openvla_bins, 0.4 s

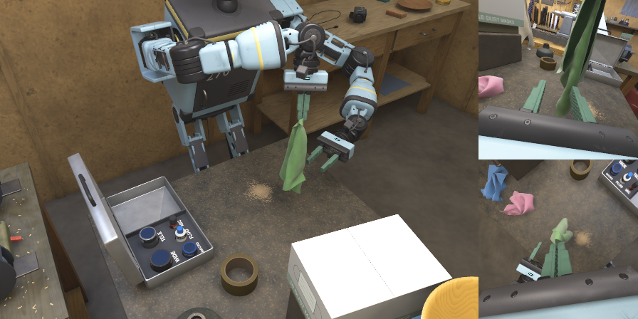R 173 -121 1060, -2 92 39, -100 -4 4, 2. L 241 14 1198, -69 57 -44, -71 -45 54, 44. Base. Camera 930, 0 -76 -65

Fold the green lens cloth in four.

128 128 128 128 128 128 7 133 135 120 128 153 150 102 128 128 128
